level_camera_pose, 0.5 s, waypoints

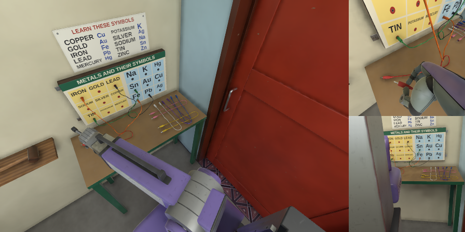R -476 777 469, -59 79 -16, 30 40 86, 0, tips 18 36 104, 19 57 103, 7 33 70, -8 29 65, -17 31 57. Base. Camera 855, 0 74 67, 100 0 0
R381694367441579484530540586000t500500500i500500500m500500500r500500500l500500500 B500500500

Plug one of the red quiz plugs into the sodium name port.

R388685366429568480539561569000t500504497i501495497m500500501r500500499l501499502
